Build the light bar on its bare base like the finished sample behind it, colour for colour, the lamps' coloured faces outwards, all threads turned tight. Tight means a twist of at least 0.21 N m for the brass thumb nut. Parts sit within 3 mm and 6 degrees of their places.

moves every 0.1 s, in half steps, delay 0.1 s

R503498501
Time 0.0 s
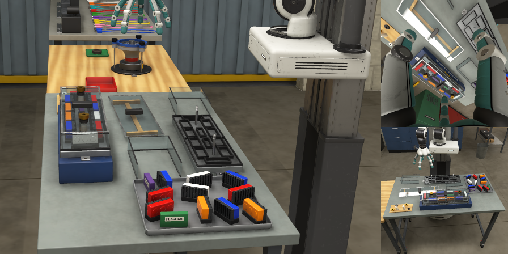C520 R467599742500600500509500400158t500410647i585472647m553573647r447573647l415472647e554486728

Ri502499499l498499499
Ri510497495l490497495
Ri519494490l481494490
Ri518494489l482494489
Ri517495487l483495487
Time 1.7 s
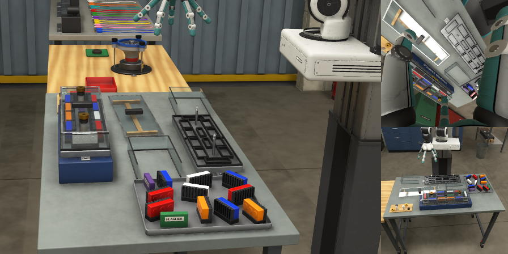C520 R494599738500600500509500400158t500410647i613463629m553573647r447573647l387463629e578485724

hold
hold
R494502500 B500500500
R506494484500498500500t500504500m498497500r502497500
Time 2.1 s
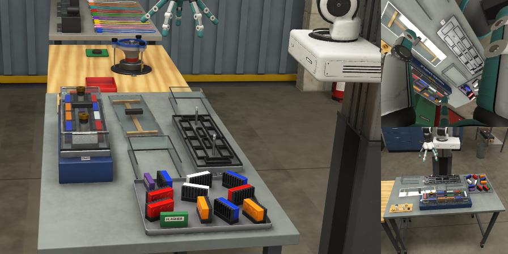C520 R496600737501600500509500400158t500410647i613463629m553573647r447573647l387463629e584486723

R521484463t500507500m496494500r504494500
R530484437501494502500t500510500m494492500r506492500
R529492416500490500500t500510500m494492500r506492500
R534494396499488498500t500508500m494492500r506492500
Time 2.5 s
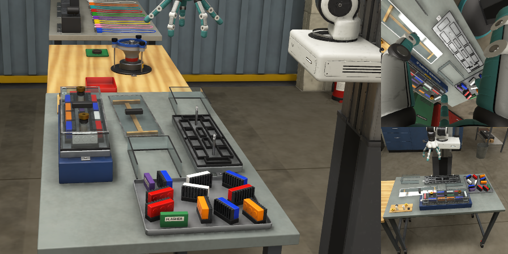C520 R501597727500600501513501401145t500419647i613463629m547565647r453565647l387463629e589484721

R540494383497486499500t500506500m494492500r506492500
R543494380498484501500t500505500m494491500r506491500
R543496382498484501500t500506500m494491500r506491500
R542498384497484499500t500507500m494491500r506491500
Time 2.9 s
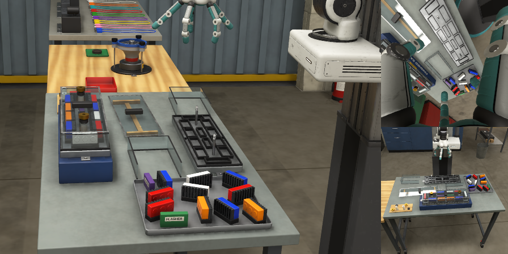C520 R509596702500600501523501403122t500428647i613463629m540555647r460555647l387463629e596483717

R539498386497484499500t500508500m493491500r507491500
R537498389497484499500t500508500m493491500r507491500
R537498393498484501500t500508500m493491500r507491500
R536500396498484501500t500508500m493491500r507491500
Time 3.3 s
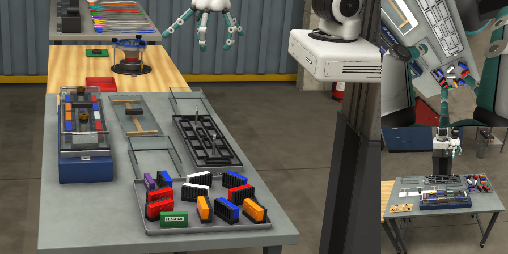C520 R518596677500600501535501406098t500438647i613463629m532544647r468544647l387463629e599483714

R535504398497486499500t500508500m493491500r507491500
R532508402499488498500t500508500m493491500r507491500
R532512406497488499500t500509500m493490500r507490500
R531520409497488499500t500510500m493490500r507490500
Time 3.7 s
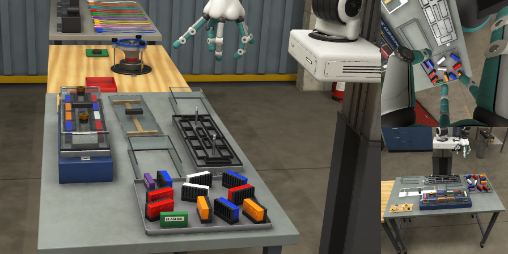C520 R525598655500600501544501410073t500448647i613463629m524533647r476533647l387463629e596483708

R531526413497490499500t500511499m493491499r507491499
R528534418498492501500t500511499m496495499r504495499
R527540426498494501500t500511500m498496500r502496500
R525548431498494501500t500511500m499498500r501498500
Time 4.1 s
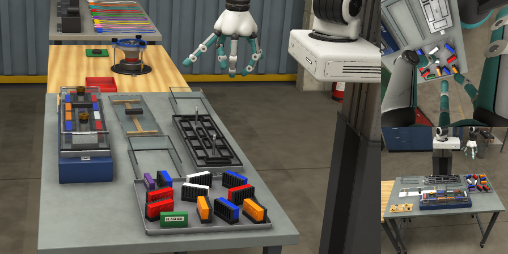C520 R531604636500600501551501414048t500462646i613463629m517524647r483524647l387463629e592486699

R522554439t500502499i499500501m498497499r502497499l501500501
R520560446497496499500t500508496i497501503m494492496r506492496l503501503
R519562453497496499500t500502500i500501500m500501500r500501500l500501500
R516566461i501500499m502502501r498502501
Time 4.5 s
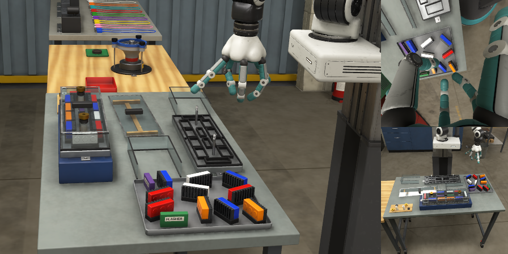C520 R536617622500600500553500415034t500471644i612463630m513518645r487518645l388463630e586491688

R514568466500498500500t500500502l499500499
R512570471t500503499i501499499m498497499r502497499l499499499
R511570476498498501500t500500501i502499498m500501500r500501500l498499498
R509570481t500500501l497499497
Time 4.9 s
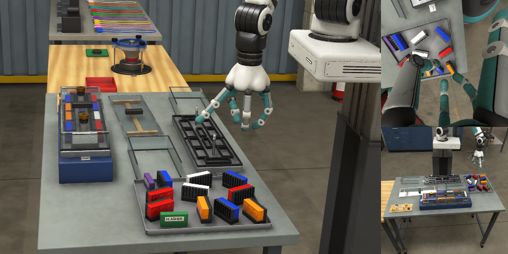C520 R539632615500600501554501416036t500473646i611464631m515520646r485520646l389464631e581498677

R507568486l498499498
R506564489m501501501r499501501l498499498
R505558491
R505556496
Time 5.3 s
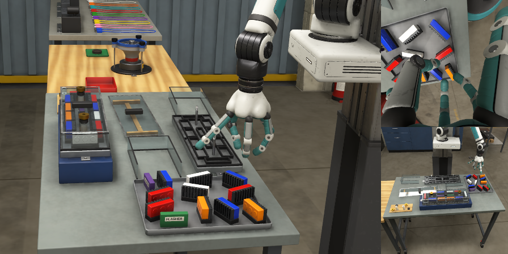C520 R540647611500600500555500416039t500472647i613463629m516522647r484522647l388463630e577506668

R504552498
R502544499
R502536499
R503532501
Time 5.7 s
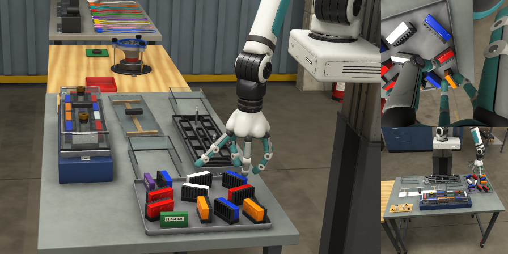C520 R540658610500600500555500416040t500472647i613463629m516522647r484522647l387463629e574513662

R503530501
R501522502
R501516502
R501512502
